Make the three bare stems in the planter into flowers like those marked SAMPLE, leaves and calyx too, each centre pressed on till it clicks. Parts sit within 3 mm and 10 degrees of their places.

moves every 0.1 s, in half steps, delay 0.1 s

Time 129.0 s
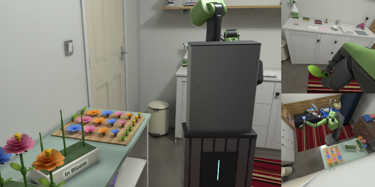C517 R634576668472593523562499578005t516532624i516559626m506544567r490542559e636589584

B422501501
B423500502
B424500501
B425501499
B428501497
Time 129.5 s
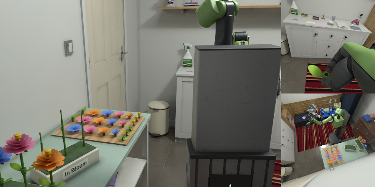C517 R632576628472593523562499578005t516532624i516559626m506544567r490542559e634590544

B432501499
B435500500
B439500500
B443500499
B448501498
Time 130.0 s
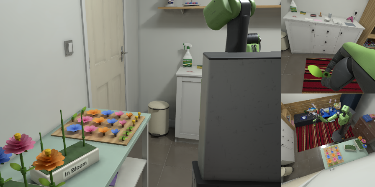C517 R633576596472593524563499578005t516532624i516559626m506544567r490542559e633590517

B454501499
B459500500
B465500502
B471500500
B477500499
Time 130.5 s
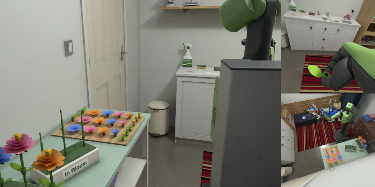C517 R636576572471593524563500578005t516532624i516559626m506544567r490542559e631589494

B484500499
B491500500
hold
B499500505
B500500512
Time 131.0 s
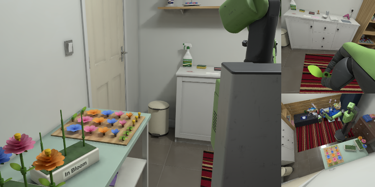C517 R635576565471593524563500578005t516532624i516559626m506544567r490542559e631589487

B500500520
B500500528
R498510500 B500500536
B500500543
R502508498 B500500549
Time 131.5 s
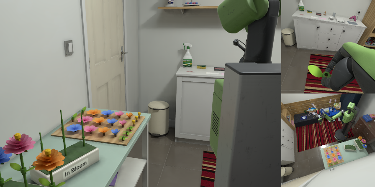C517 R618576570469593520555500584005t516532624i516559626m506544567r490542559e620589492

B500500556
B500500562
R509500495 B500500568
B500500572
B500500576
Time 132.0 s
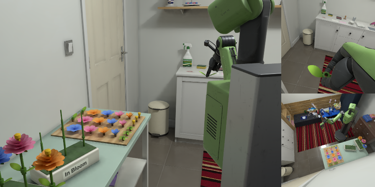C517 R582577576466593514538500592005t516532624i516559626m506544567r490542559e602589499

R522502497500498502500 B500500579
B500500583
B500500586
R532500502 B500500588
B500500590
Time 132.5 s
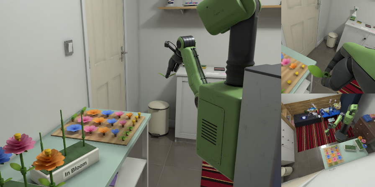C517 R522577569464593503508500600005t516532624i516559626m506544567r490542559e564590503

B499500592
B499499592
B500499590
B500499587
B500499584
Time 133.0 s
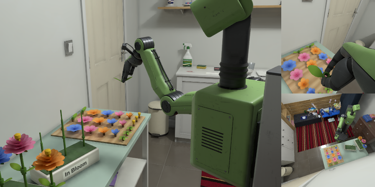C517 R469576543464593492476499597005t516532624i516559626m506544567r490542559e530590494

B500500582
B501500579
B501499574
B500499568
B500499563
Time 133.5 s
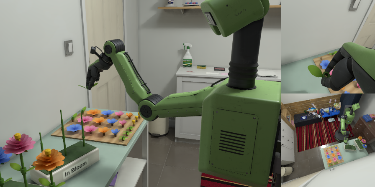C517 R433578514468593481450501586005t516532624i516559626m506544567r490542559e504590479

R523482489 B500500557
B500500551
B500500545
R499508506 B500500539
R504502501500500500500 B501500531
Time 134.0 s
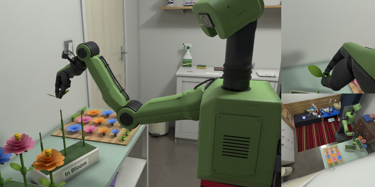C517 R413577485472593475434500575005t516532624i516559626m506544567r490542559e490590465

B501500523
R509498505 B500500515
R505504507 B500500508
hold
hold
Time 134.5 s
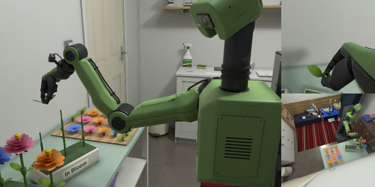C517 R408577475473593474430500571005t516532624i516559626m506544567r490542559e486590461

hold
R504510498500498500500
R501522492502496500500
R498536482504492501500
R493546473504488501500
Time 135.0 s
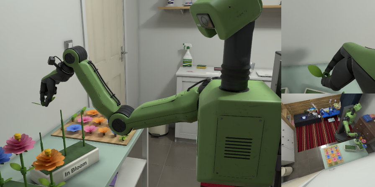C517 R408581473474593474428499569005t516532624i516559626m506544567r490542559e487593460

R491558463504486501500
R493566459502486502500
R496564466502488502500
R499556478
R501542488500496500500
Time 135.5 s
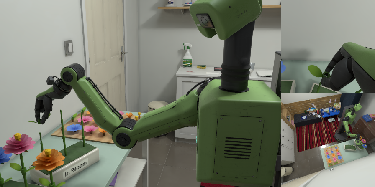C517 R405594465476594474421496562005t516532624i516559626m506544567r490542559e490602455

R503530494
R504516498
R504506500
hold
hold
hold
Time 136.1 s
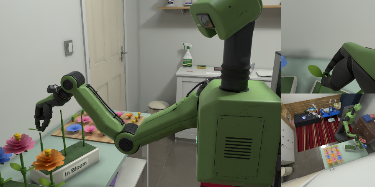C517 R405600464476594474421497561005t516532624i516559626m506544567r490542559e492606453

hold
R504498498
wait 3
R502504502
R500506502
R500508502500502500500
R502508502
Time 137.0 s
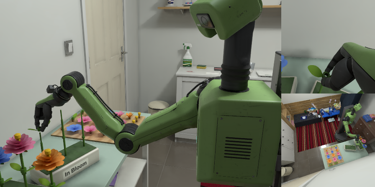C517 R405600464476593474421497561005t516532624i516559626m506544567r490542559e492606453

R502510502
R502508502
R502508502t500504499i500494498
R504506500
R504506500
